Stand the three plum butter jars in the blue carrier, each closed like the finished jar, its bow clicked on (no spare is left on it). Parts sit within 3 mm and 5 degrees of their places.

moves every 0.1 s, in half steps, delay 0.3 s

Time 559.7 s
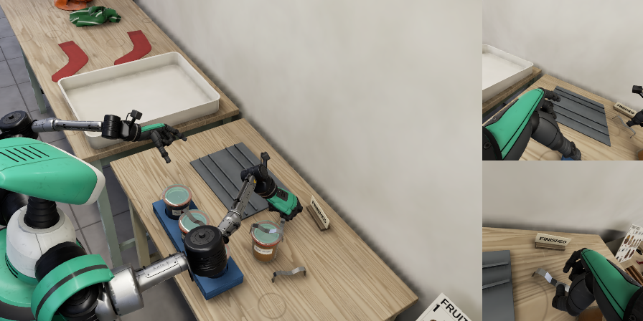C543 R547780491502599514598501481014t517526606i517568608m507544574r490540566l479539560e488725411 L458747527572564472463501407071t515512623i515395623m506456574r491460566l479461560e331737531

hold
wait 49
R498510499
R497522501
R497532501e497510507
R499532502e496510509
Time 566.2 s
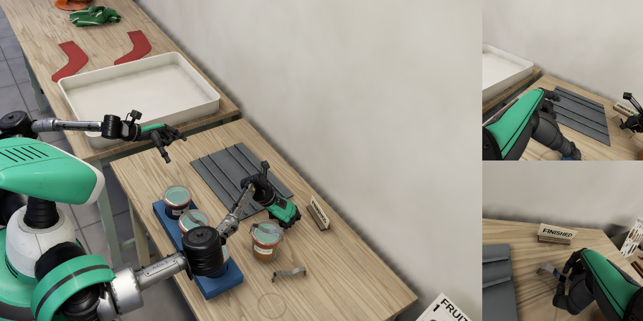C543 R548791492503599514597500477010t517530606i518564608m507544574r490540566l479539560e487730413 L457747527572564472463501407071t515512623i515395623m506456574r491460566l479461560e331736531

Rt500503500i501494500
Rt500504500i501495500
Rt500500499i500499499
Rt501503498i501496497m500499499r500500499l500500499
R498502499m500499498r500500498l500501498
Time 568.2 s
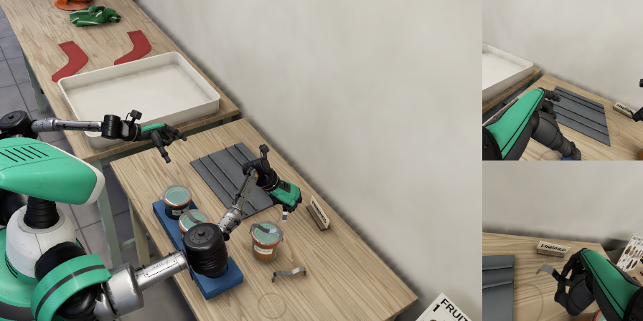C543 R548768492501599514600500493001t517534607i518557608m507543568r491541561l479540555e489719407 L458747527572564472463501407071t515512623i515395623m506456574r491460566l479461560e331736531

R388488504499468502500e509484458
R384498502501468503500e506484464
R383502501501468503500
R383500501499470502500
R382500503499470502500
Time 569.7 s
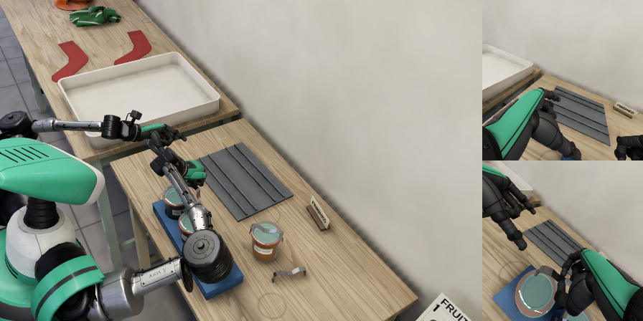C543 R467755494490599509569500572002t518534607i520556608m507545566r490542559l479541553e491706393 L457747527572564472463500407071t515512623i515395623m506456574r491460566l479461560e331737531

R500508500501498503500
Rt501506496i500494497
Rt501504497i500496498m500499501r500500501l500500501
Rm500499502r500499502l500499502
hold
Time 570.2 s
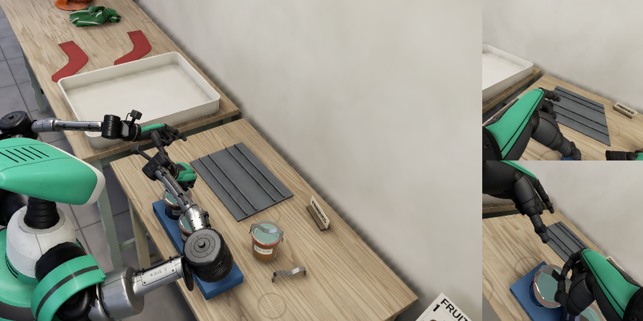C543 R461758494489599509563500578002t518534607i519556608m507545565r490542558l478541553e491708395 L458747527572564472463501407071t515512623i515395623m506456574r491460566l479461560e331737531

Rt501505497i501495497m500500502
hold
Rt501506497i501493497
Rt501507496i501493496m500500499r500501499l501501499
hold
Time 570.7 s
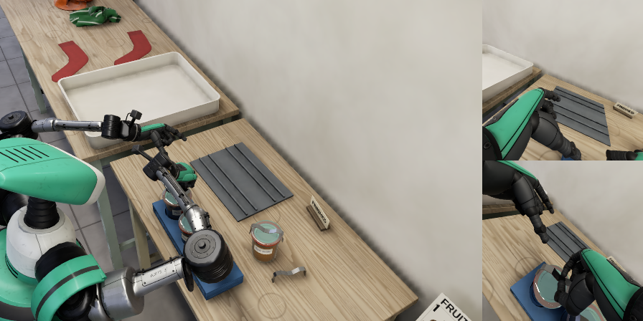C543 R461758494488599509563500578001t518534606i518557609m507544567r490541560l478540555e492708394 L457747527572564472463501407071t515512623i515395623m506456574r491460566l479461560e331737531

Rt501508495i502492495m500501498
hold
Rt501510495i502490495m500501498r500500498l500500499
hold
Rt501507496i501492496
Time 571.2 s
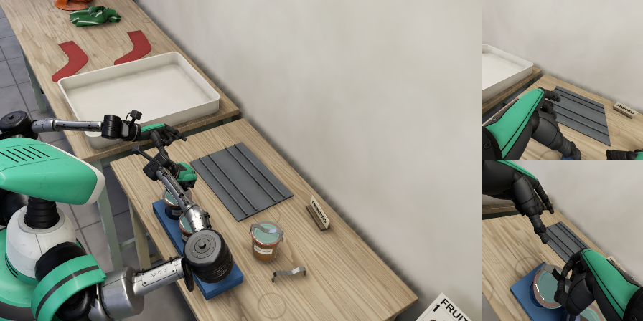C543 R461758494488599509563500578001t518534606i518556609m507544567r490542559l479541554e492708394 L457747527572564472463501407071t515512623i515395623m506456574r491460566l479461560e331737531

Rt501505497i501495497m500499501r500500501
hold
hold
Rt501507496i501493496m499500501l501500501
Rt500504498i500495498m499500502r500500501
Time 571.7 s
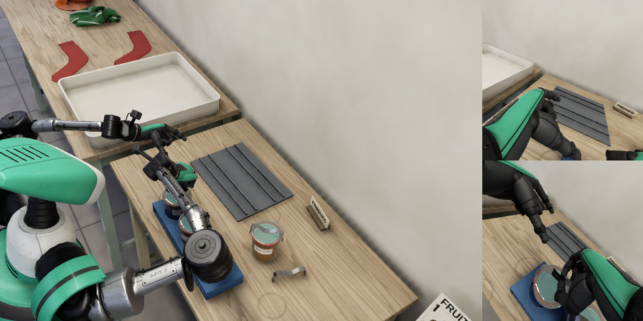C543 R461758494488599509563500578002t518534607i519556609m507545565r490542558l478541553e492708394 L457747527572564472463501407071t515512623i515395623m506456574r491460566l479461560e331737531

Rl501499502
hold
hold
hold
hold
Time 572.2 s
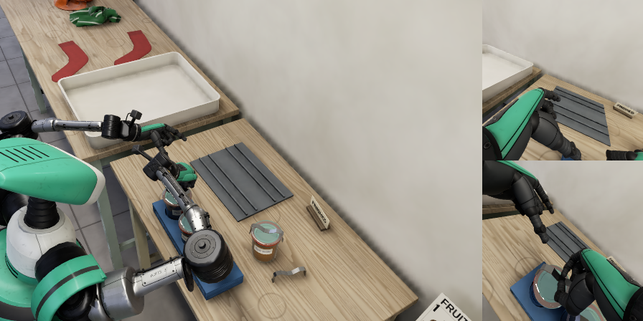C543 R461758494488599509563500578001t518534607i518556609m506544567r490542560l479541554e492708394 L457747527572564472463501407071t515512623i515395623m506456574r491460566l479461560e331737531

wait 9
R497504501502500496500
R497510503505500493500
R497518503508500492500
R497524503507498494500
R497526501
R498526499
R500520500e499500502
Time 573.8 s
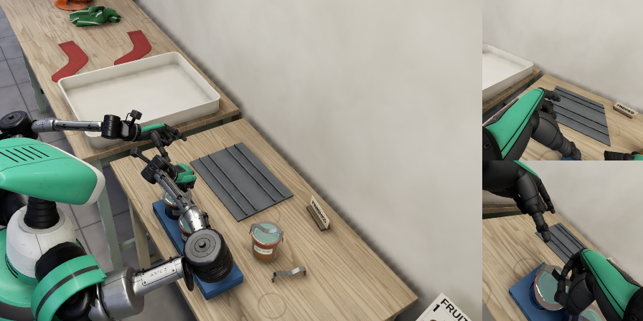C543 R461760495492599512563496578001t518534607i518556609m506544567r490542560l479540555e492709395 L457747527572564472463501407071t515512623i515395623m506456574r491460566l479461560e331737531

R500514500t500503498i501496498m500500501r500500501e499500502
Rt500501499i500499499r500500501
R498504499t500499500i500501500m500500499r500500499
Rt500498500i500501500m500500499r500500499
Rt500497500i500502500
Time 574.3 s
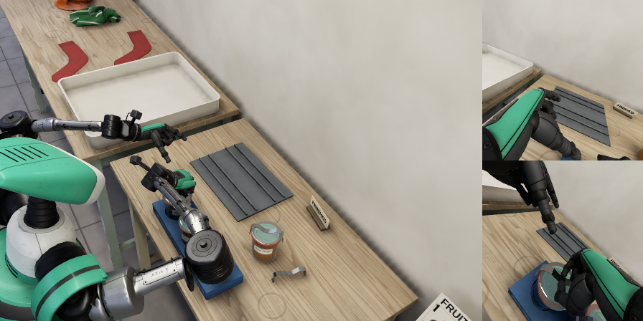C543 R461766495493599513562494578001t518534607i518556609m506544568r490542560l479540555e492710395 L458747527572564472463501407071t515512623i515395623m506456574r491460566l479461560e331736531

Rt500497500i499503500
Rt500493502i499508500m500500502r500500501l500500501
Rt500492501i499511500r500499503l500500502
Rt499492501i499508500m500501504r500498503
Ri499502499m500500505r500498503l500500502
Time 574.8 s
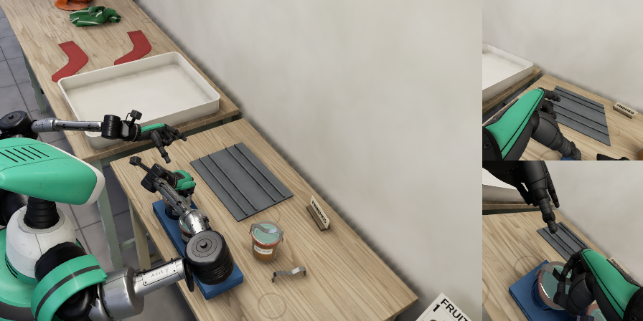C543 R461766495493599513562494578005t518531606i518558608m506544567r490542560l479540555e492711395 L457747527572564472463501407071t515512623i515395623m506456574r491460566l479461560e331737531

R501500498i500499500r500500502l500500502
R501496498i500498500r500500502
R501490498m500500501l500500502
R501490498m500500501r500500502
Rt500504500r500500501
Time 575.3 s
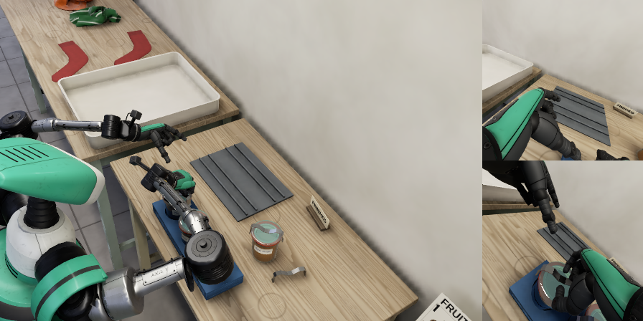C543 R461766495493599513562494578016t517524606i517567608m506544573r490540564l478540557e492711395 L457747527572564472463501407071t515512623i515395623m506456574r491460566l479461560e331737531

Rt500505500l501499501
Rt500503500i500497500
Rt501504500i501495500
Rt501504500i501495500
Ri501494499
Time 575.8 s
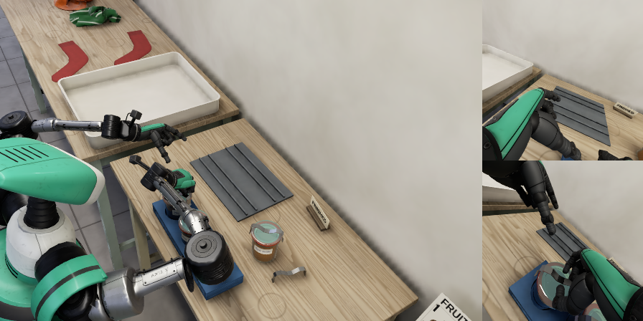C543 R461765495493599513562494578014t517526607i517566608m506543574r490540566l478539560e492710395 L457747527572564472463501407071t515512623i515395623m506456574r491460566l479461560e331737531

Rt500503499i500494499
Rt500503499i500495500
Rt500503499i501495500
Rt500503500i501495500
Rt500504500i501495500
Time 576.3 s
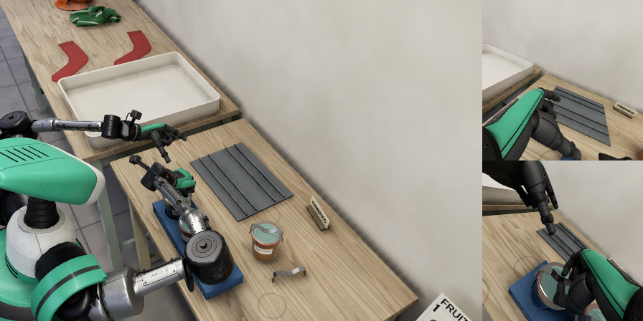C543 R461765495493599513562494578004t518531607i518558608m506543574r490540566l479539560e492710395 L457747527572564472463501407071t515512623i515395623m506456574r491460566l479461560e331737531

Rt500504500
Rt500504500i500498500
Rt500503500
Rt500504500
Rt500504500
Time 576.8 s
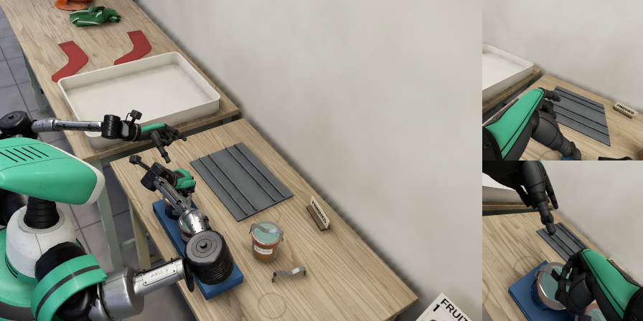C543 R461765495493599513562494578000t518537606i520551608m506543574r490540566l479539560e492710395 L457747527572564472463501407071t515512623i515395623m506456574r491460566l479461560e331737531

Rt500505500
Rt500502498i500497498r500500499l500500499
Rm500500497r500500498l500500498
Rr500500497l500500497
Rm500500497r500500497
Rm500500497l500501498
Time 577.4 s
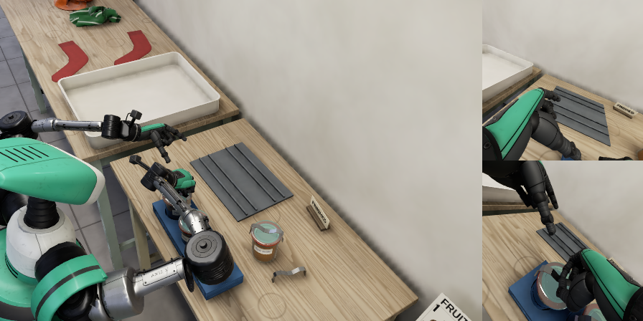C543 R461765495493599513562494578000t517540607i519552608m506543574r490540566l479539560e492710395 L457747527572564472463501407071t515512623i515395623m506456574r491460566l479461560e331737531

Rr500501498l500501498
Rm500500498
hold
Rr499501499
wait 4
Ri501498499
hold
hold
hold
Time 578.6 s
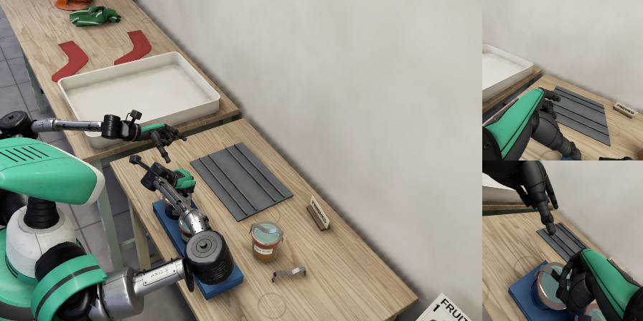C543 R461765495493599513562494578000t517539606i519551608m506544569r490541561l478540555e492710395 L457747527572564472463501407071t515512623i515395623m506456574r491460566l479461560e331737531

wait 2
Ri500499499
hold
R500504500
R500512500
R500518500i500498499
R501520498
R501526498t501508497i501492496
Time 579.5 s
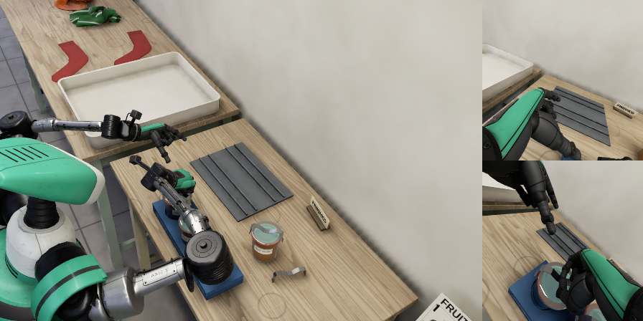C543 R461765495493599513562494578000t517540606i520551608m506544568r490541561l478540555e492710395 L457747527572564472463501407071t515512623i515395623m506456574r491460566l479461560e331737531

R503534499t502514493i502487492m500501498r500500498l500501498
R503534499t503515493i503486492m500500497r500501497
Rm500500497l501501498
R502524501m500500497r500501498l500501498
R503514499r500501498l500501498
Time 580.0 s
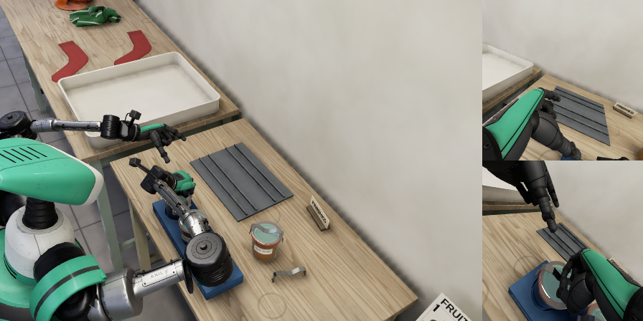C543 R461766495494599515562492578000t517540604i520551606m506544568r490541560l478540555e492712395 L457747527572564472463501407071t515512623i515395623m506456574r491460566l479461560e331736531

R503500499m500501498r500501498e497494501
R502484501e496486500
R502474501i503487491e497486497
R500470500e496488498
R499478497e497488497
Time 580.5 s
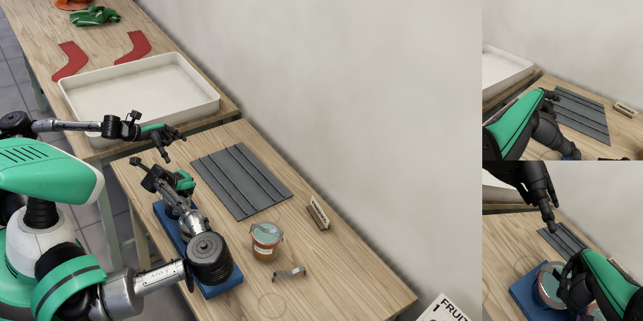C543 R461766495493599513562494578000t517541605i519550607m506545564r490543557l478542552e492711395 L457747527572564472463500407071t515512623i515395623m506456574r491460566l479461560e331737531

Rl500500499
R500498500
hold
Rt503514492m500500499r500501499
Rt502508495i502492494m500501497r500501498l500501498
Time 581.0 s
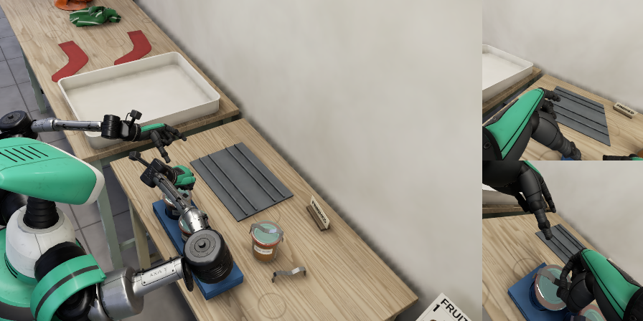C543 R461761495493599513562494578000t517541605i519550608m506545563r490543556l478542551e492708394 L457747527572564472463501407071t515512623i515395623m506456574r491460566l479461560e331736531

Rt501503498i501496497r500501498
Rt501499499i501500499l500501499
Rm500499503r500499502l501499502
Rm500499505r500498504l501498504
Rm500499505r500498504l501498504
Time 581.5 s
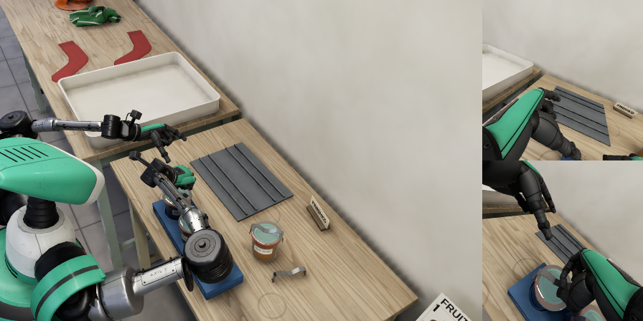C543 R461761495493599513562494578000t517541605i519550607m506546560r490544554l477543549e492708394 L457747527572564472463501407071t515512623i515395623m506456574r491460566l479461560e331736531

Rm500499504r500499503l501499503
Rt500501500l501499502
Rm500500502r500500502
Rm500500501
hold
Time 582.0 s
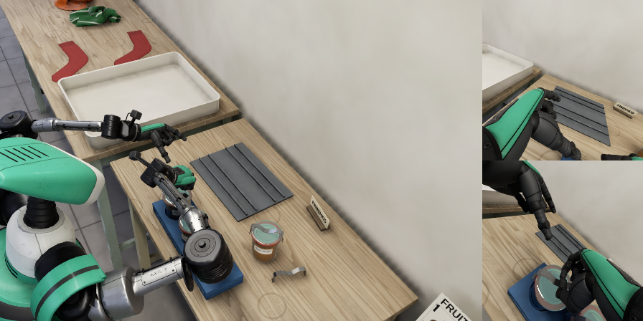C543 R461761495493599513562494578000t517539605i520551607m506544566r490542559l478541553e492708394 L457747527572564472463501407071t515512623i515395623m506456574r491460566l479461560e331736531

hold
hold
hold
hold
hold
hold
Rt501502500
Ri500498499
hold
hold
hold
Ri500498499
hold
hold
hold
hold
hold
hold
hold
hold
Rt500501499
hold
hold
hold
Ri500499499
hold
hold
hold
hold
hold
hold
hold
hold
hold
hold
Rt500502500
hold
hold
Ri500498499
hold
hold
hold
hold
hold
hold
hold
hold
hold
hold
hold
hold
hold
hold
hold
Rt501501499
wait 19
R505490498500498500500
R516482493500494500500
R535482488499484502500
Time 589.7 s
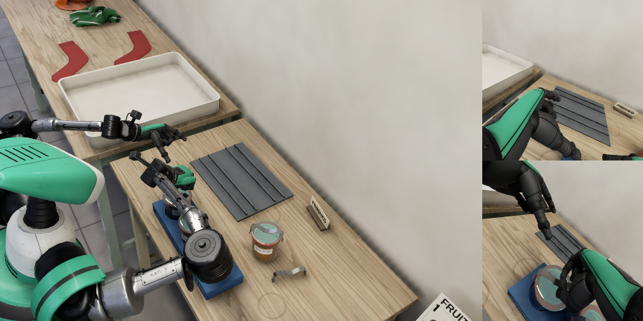C543 R461761495493599513562494578000t518540605i519551607m506544568r490542560l479540554e492708394 L457747527572564472463501407071t515512623i515395623m506456574r491460566l479461560e331736531

R553488483500474506500
R567490480499468508500
R574490478500466506500
R575488477498464506500
R575490477497462507500
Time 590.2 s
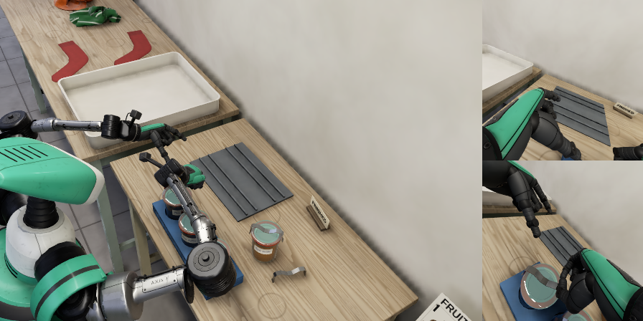C543 R469758492489599512551496586000t518540605i519551607m506544568r490542560l479540554e494710387 L457747527572564472463501407071t515512623i515395623m506456574r491460566l479461560e331736531

R574488478499462508500
R574490478500462506500
R572490478498464506500
R570490477498464506500
R560490481500470506500e501508518
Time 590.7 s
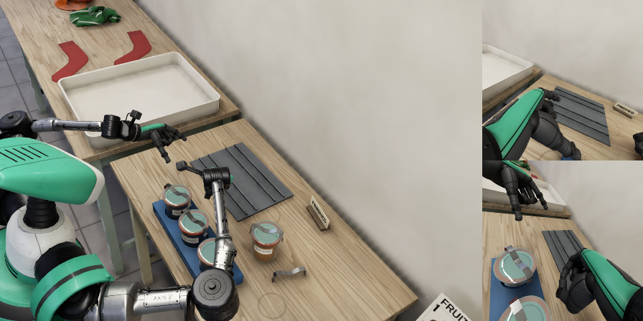C543 R488755486480598506521499598000t518540605i519551607m506544568r490542560l479540554e496718376 L457747527572564472463501407071t515512623i515395623m506456574r491460566l479461560e331736531

R545492486500476504500
R529494493499484502500
R515498495
R505498498498496499500
hold
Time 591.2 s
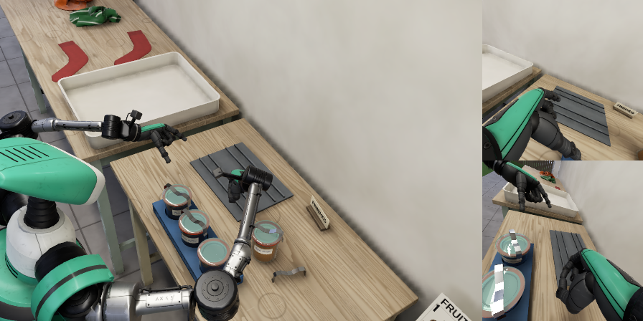C543 R503752481474597499496500600000t518540605i519551607m506544568r490542560l479540554e497722378 L458747527572564472463501407071t515512623i515395623m506456574r491460566l479461560e331736531

R500498500
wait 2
B500499500
B500494502
B500485504
B501473507
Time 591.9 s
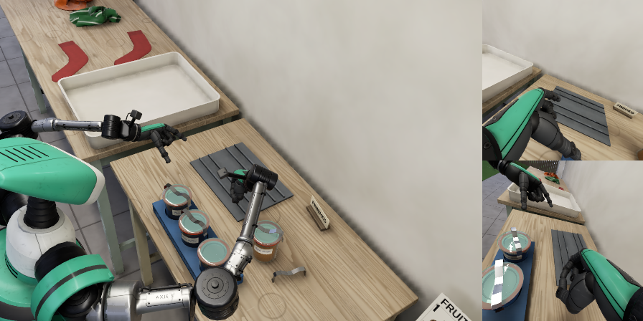C543 R505752481474597497492500600000t518540605i519551607m506544568r490542560l479540554e497722380 L458747527572564472463501407071t515512623i515395623m506456574r491460566l479461560e331736531

B502463509
B502454512
B502447514
R501500498 B502440516
B503436516
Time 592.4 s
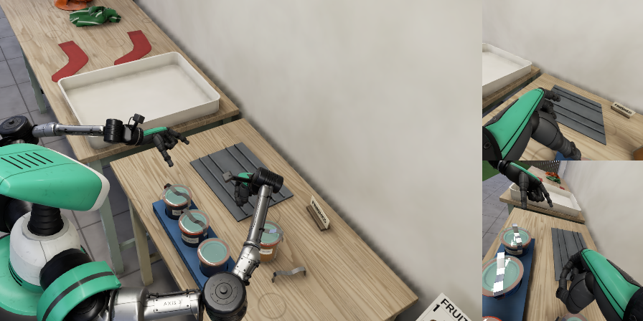C543 R509752476475597497490501599000t518540605i519551607m506544568r490542560l479540554e504722375 L461747522572564473465500406071t515512623i515395623m506456574r491460566l479461560e335736523

B503434517
B503433517
B503434517
B503437517
B502442516
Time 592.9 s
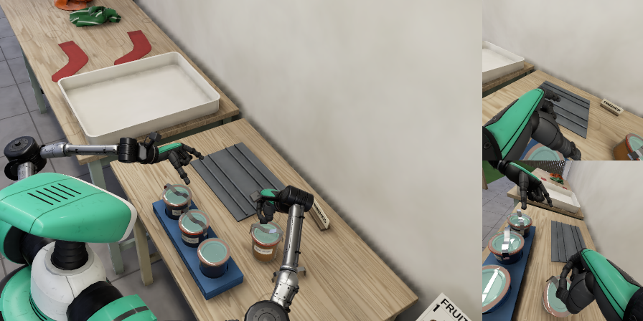C543 R525752461475597496485500599000t518540605i519551607m506544568r490542560l479540554e526722359 L474747505574564477470501405071t515512623i515395623m506456574r491460566l479461560e350736497

B502448514
B501455511
B501464509
B501474506
B501485504
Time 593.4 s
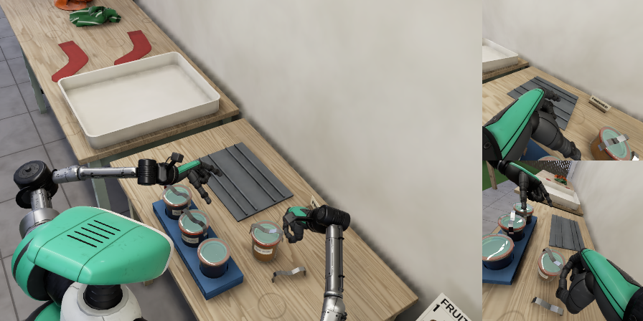C543 R545752444475597494479500598000t518540605i519551607m506544568r490542560l479540554e550723344 L492747484575564482476501403071t515512623i515395623m506456574r491460566l479461560e365736471

hold
hold
hold
hold
Ri500499499
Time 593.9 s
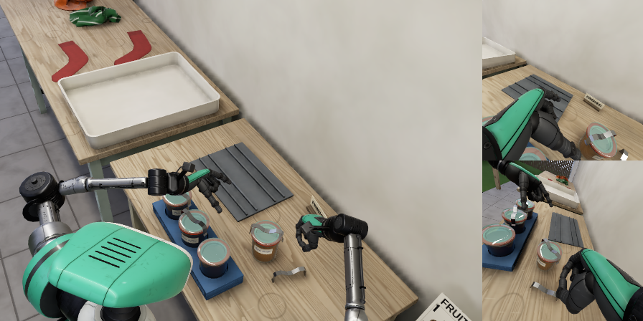C543 R552752439475597494476500597000t518540605i519551607m506544568r490542560l479540554e559723338 L498747478575564484478501402071t515512623i515395623m506456574r491460566l479461560e372736462

hold
hold
hold
hold
hold
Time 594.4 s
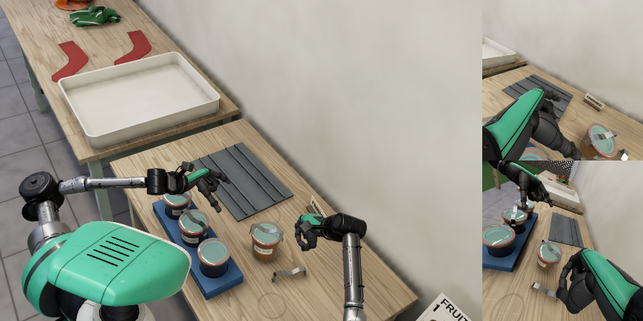C543 R552752439475597494476500597000t518540605i519551607m506544568r490542560l479540554e559723338 L498747478575564483478501402071t515512623i515395623m506456574r491460566l479461560e372736462

hold
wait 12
R506512502 L490500509
R514530503t500499500i500501500m500500502r500499501l500500501 L478500517
R525554508t500493502i499509501m500499503r500499503l500499503 L459498531
R536574513t500489500i498515501m500499504r500499505l500499504 L449498540
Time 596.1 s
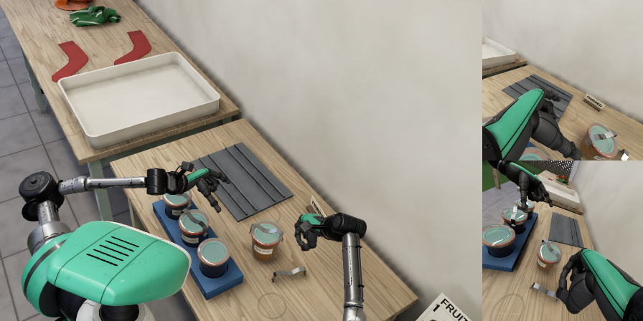C543 R552752439475597494476500597000t518540605i519551607m506544568r490542560l479540554e559723338 L498747478575564483478501402071t515512623i515395623m506456574r491460566l479461560e372736462

R541588515t500488501i498515500m500499504l500499504 L449498540
R541588515m500500502l500500502e495534524 L458498533
R536576513m500501503r500500501l501500501e493526521 L471500523499498502500
R526558511i500500501 L484500513
R517536505i500499500
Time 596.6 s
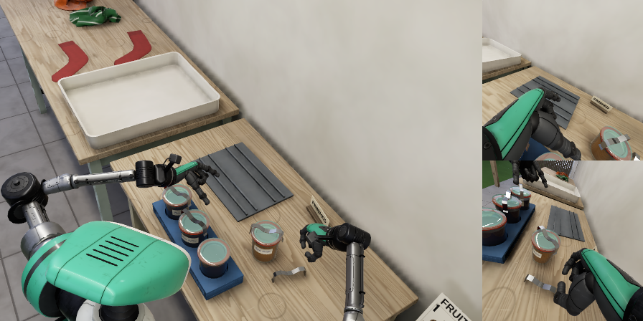C543 R558765441475597493477501597006t517532606i518562608m507543571r490540564l478539558e559730342 L489747485575564483478501402071t515512623i515395623m506456574r491460566l479461560e362732456

R509520504
hold
R500502500
hold
hold
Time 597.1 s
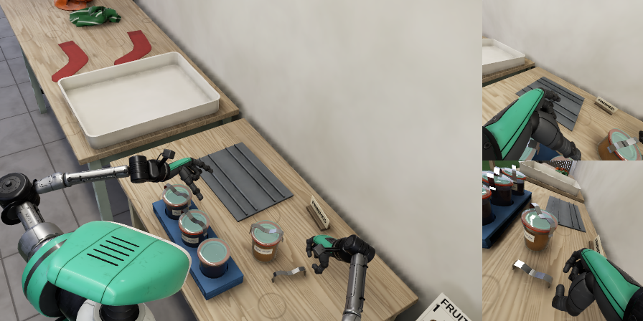C543 R565781444475597494477500597014t518526607i517568608m507544575r490540566l479539559e558735346 L484747489575564484479500402071t515512623i515395623m506456574r491460566l479461560e359730454

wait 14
R489504495
R477508493
R463514489
R453516487502500501500
R450518486
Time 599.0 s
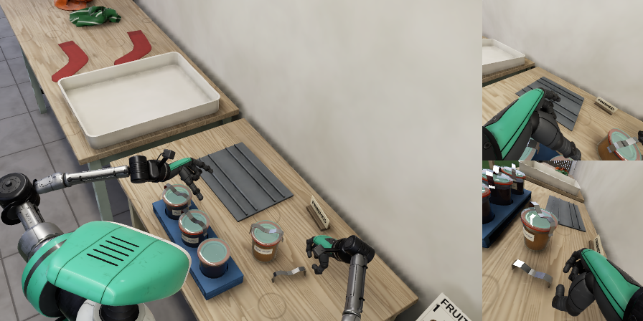C543 R565781444475597494477500597014t517526607i517567608m507544575r490540566l479539559e558735345 L484747489575564484479500402071t515512623i515395623m506456574r491460566l479461560e359730454

R451518486
R459522490e503500482
R469526492
R482520497
R494518498
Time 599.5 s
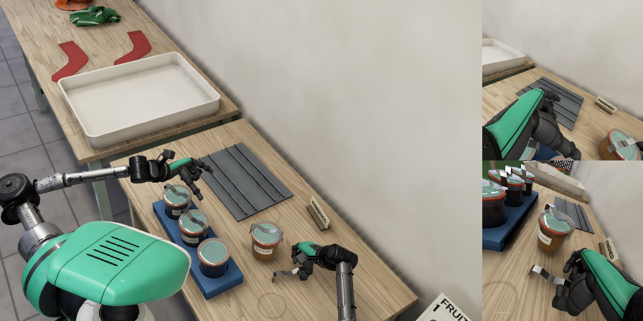C543 R553786441475597495477500597014t517526607i517567608m507544575r490540566l479539559e559737339 L484747489575564484479500402071t515512623i515395623m506456574r491460566l479461560e359730454

hold
hold
Rt500503500i500497500
Rt500505500i501495500
hold
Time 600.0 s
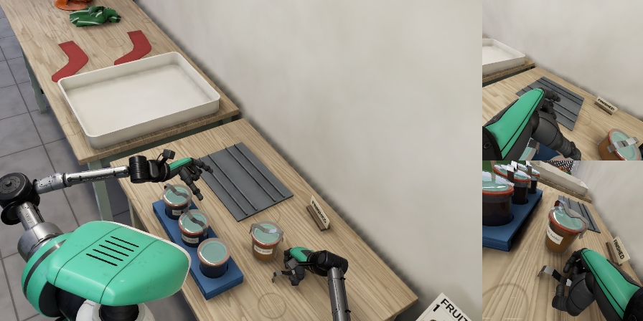C543 R549790440475597495477500597014t517526607i517567608m507544575r490540565l479539559e560738337 L484747489575564484479500402071t515512623i515395623m506456574r491460566l479461560e359730454

Ri501495500
Rt500502500i500495500
Ri500495500
Rt500502500i500495500
Rt500499500i501495500
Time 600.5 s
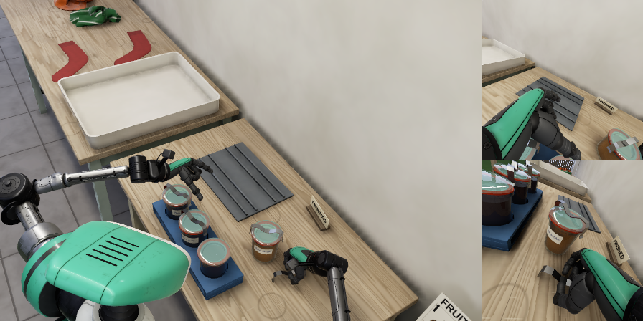C543 R549790440475597495477499597007t518531607i518562608m507544575r490540565l479539559e560738337 L484747489575564484479500402071t515512623i515395623m506456574r491460566l479461560e359730454

Rt500498500i500498500
Rt501503498i501497498m500500499
Rt500505498m500500497r500500498l500501498
Ri500497498
Rm500500497r500500497l500500498
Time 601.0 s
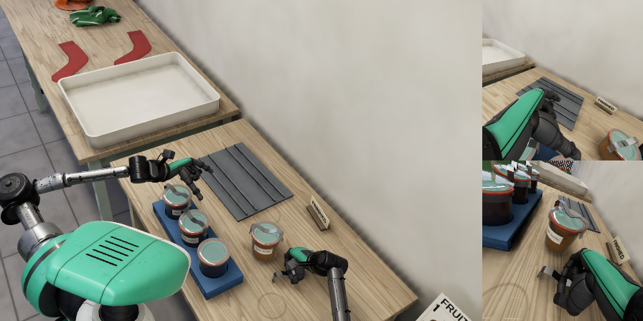C543 R549790440475597495477500597004t517531607i519557608m507544575r490540565l479539559e560738337 L484747489575564484479500402071t515512623i515395623m506456574r491460566l479461560e359730454

Rm500500498l500500498
Rm500500498
hold
R500500500
R500486500
R500464500
R502434501500506500500t500503498i501495498r500501499
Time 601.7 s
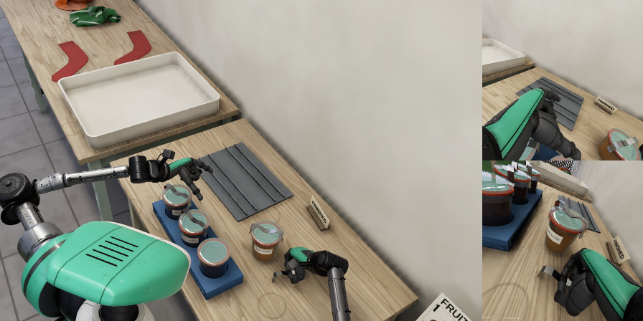C543 R549790440475597494477500597002t518533606i518557608m507544570r490540562l479540556e560738337 L484747489575564484479500402071t515512623i515395623m506456574r491460566l479461560e359730454

R500412500500512500500m500500499 L498498499
R500396500500518500500t500504498i501494498m500500498r500501498l500501499e503450486
R494392500500520500500m500500497r500500497l500501498e502446486
R474398500500522500500i501494497m500500497e500450485
R451414499500524500500t500505497m500500497r499500497l500501498e499456487
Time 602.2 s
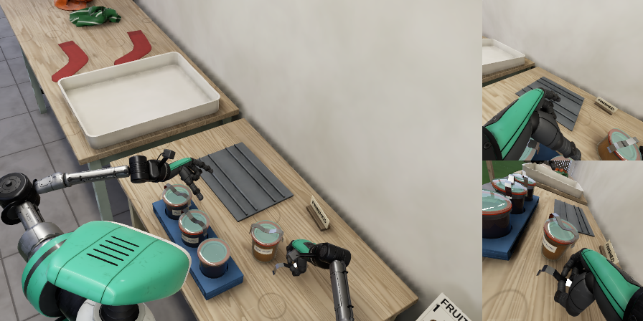C543 R549778440474597495481500598002t518534606i519557608m507544570r490541562l479540556e560733336 L484747489575564484479500402071t515512623i515395623m506456574r491460566l479461560e359730454

R423442498500524500500t500506497i501493496m500500497l500501498e498460490
R403468499500522500500t501507496i502492495r500501498l500501498
R392486501500520500500t501509495i502491495m500501498
R389496502500520500500r500501499
R389498502502520501500m500501500
